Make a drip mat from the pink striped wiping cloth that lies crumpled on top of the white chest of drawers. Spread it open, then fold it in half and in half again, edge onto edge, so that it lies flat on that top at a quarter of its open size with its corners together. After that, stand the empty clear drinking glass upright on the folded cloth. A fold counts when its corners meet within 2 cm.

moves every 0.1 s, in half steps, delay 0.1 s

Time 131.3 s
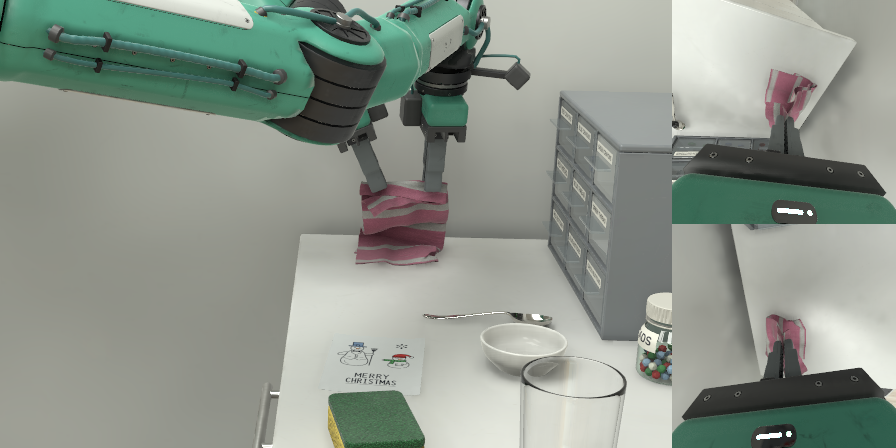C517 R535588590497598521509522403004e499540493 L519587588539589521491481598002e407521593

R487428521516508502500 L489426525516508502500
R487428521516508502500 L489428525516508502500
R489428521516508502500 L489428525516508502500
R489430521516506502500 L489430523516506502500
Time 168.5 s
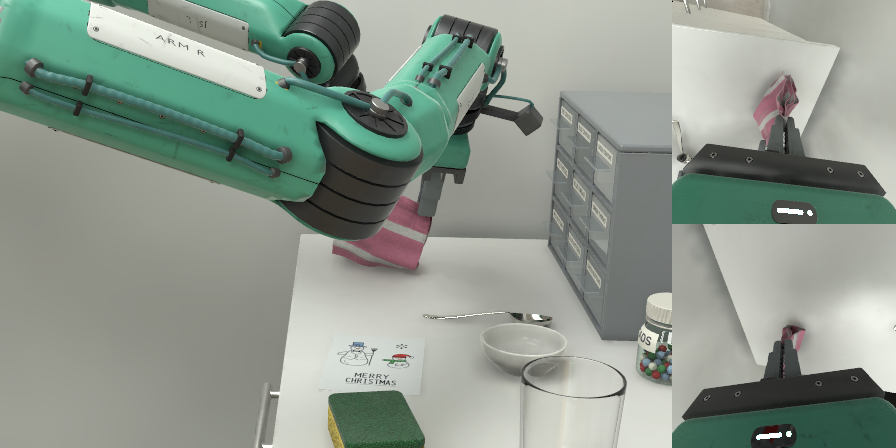C517 R532593575489591540500540409004e506554466 L516590579529588538500460592004e413518584

R500510488504500500500 L497518496
R499508490 L497514496
L496508498502500498500
R499500496 L496504500
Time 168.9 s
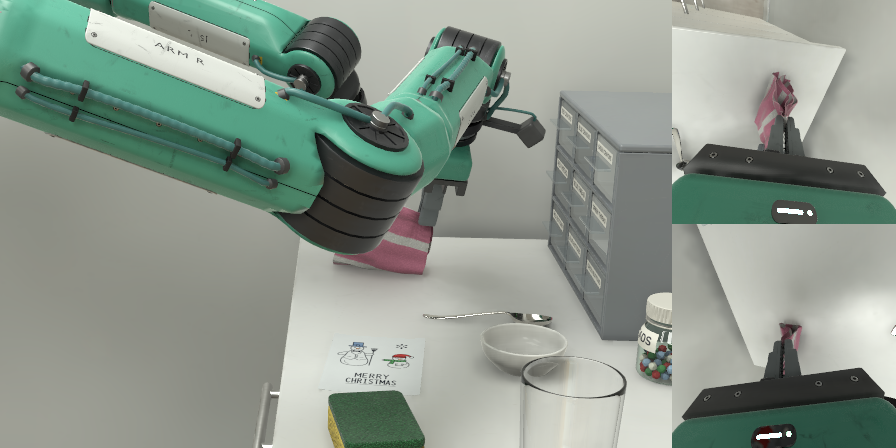C517 R533595573488590542500542409004e506555463 L516594578529587539500459591004e414520583

hold
R498498498
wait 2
R498494500 L496494501
R498490504 L496490503
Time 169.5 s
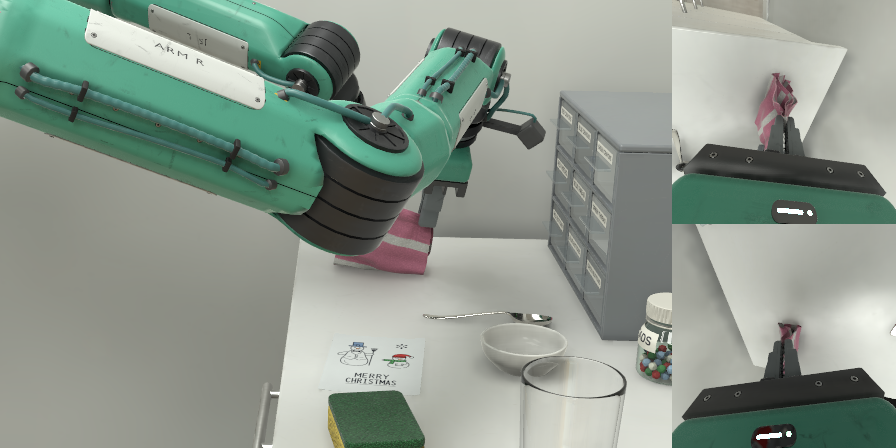C517 R533595573488590542500542409004e506556463 L516594578529587540500459591004e414521583

R497488506 L495484507
R497486510 L495482511
R497486512 L494482513
R499486512 L494484513
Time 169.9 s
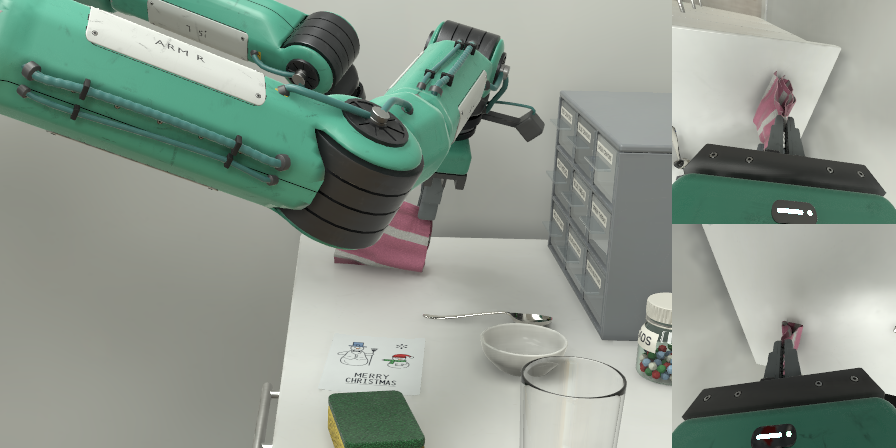C517 R532593575488590542500542409004e506555464 L516591580529587540500459591004e414519584

R499490510 L495486511
R497494508 L495490507
hold
L496498501
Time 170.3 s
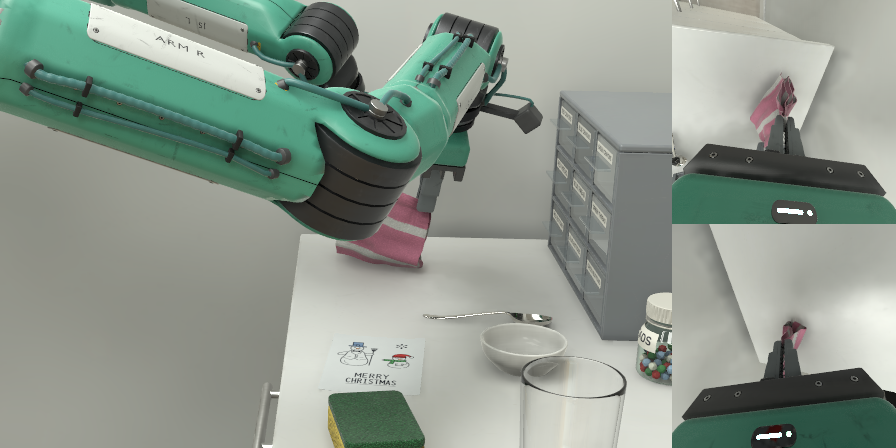C517 R532592577488590542500542409004e506554467 L516589582529587540500459591004e413518585

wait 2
R500498496 L497494496
R501498494 L497488490
R500498488 L497484479
R500498484 L498484471
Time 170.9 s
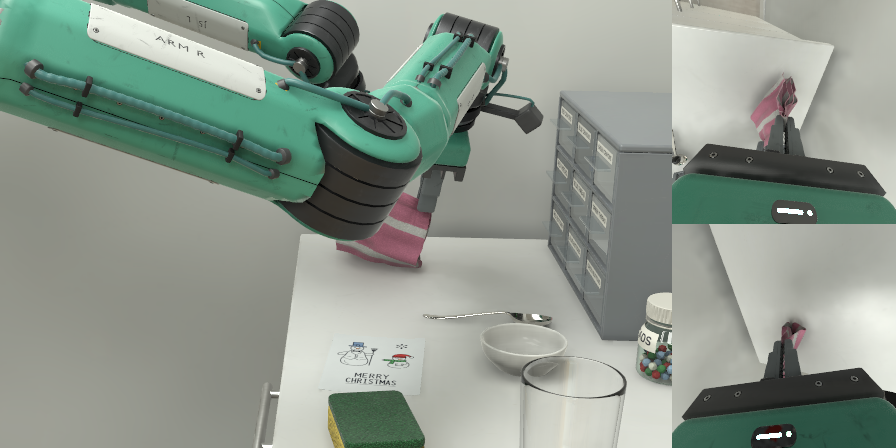C517 R532592576488590542500542409004e506554467 L516589581529587540500459591004e413518585

R500500484 L498488468
R502500486 L498492466502500502500
R502500486 L498494466
R500500484 L498496468
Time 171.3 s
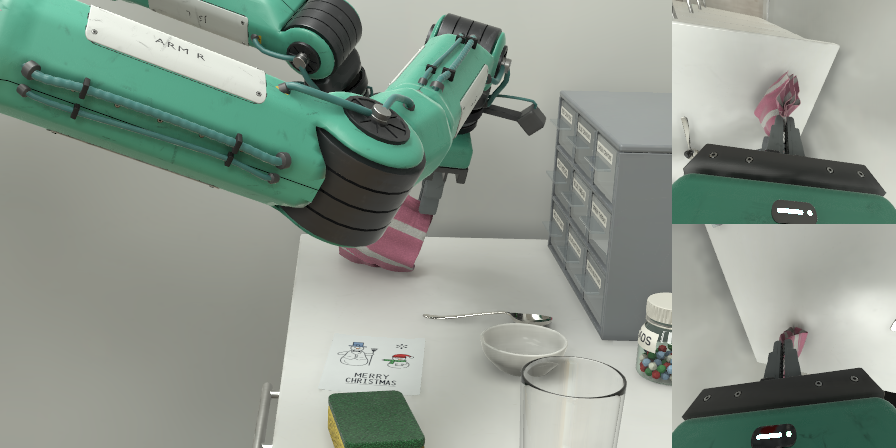C517 R533592573488590542500542409004e506554464 L516587575528587540500458591004e415516582

R500502488 L497496473500500500500
R499500492 L496496481
hold
hold
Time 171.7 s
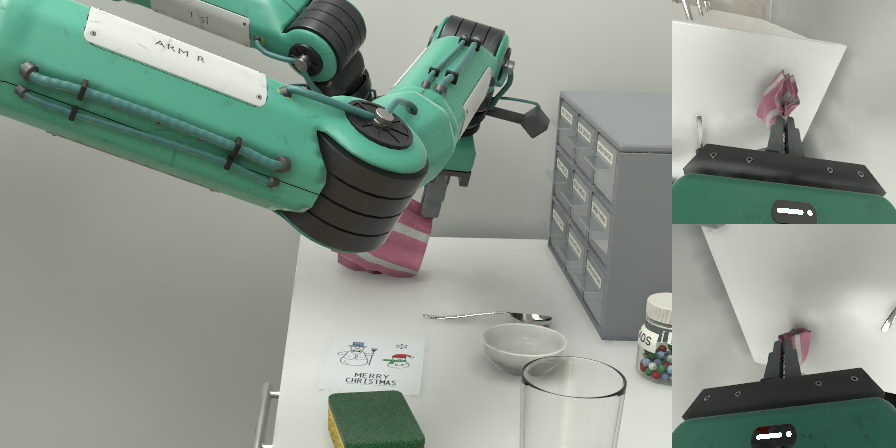C517 R533592571488590542500542409004e507555461 L517587570528587540500458591004e416516579

hold
hold
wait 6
R499496506 L496494503
R499494512 L495492509
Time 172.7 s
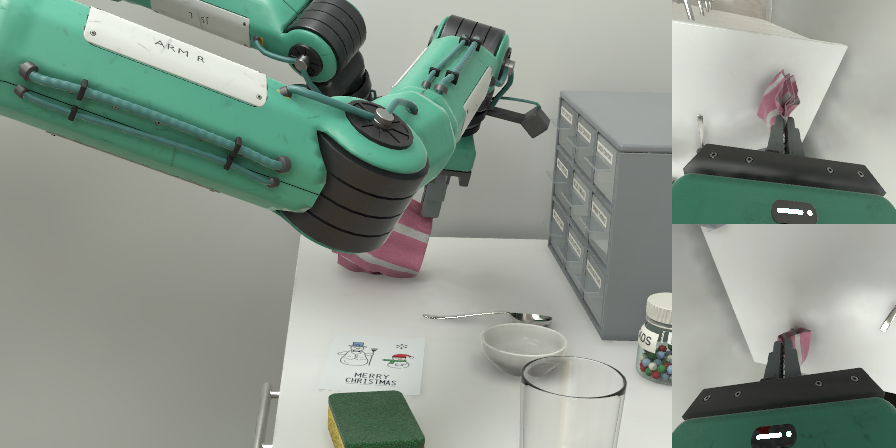C517 R533592571488590542500542409004e507555461 L517587569528587540500458591004e416516579

R498494520 L494492519
R497496526 L495492526
R497502528 L495498528
R497506526 L495502526500500498500
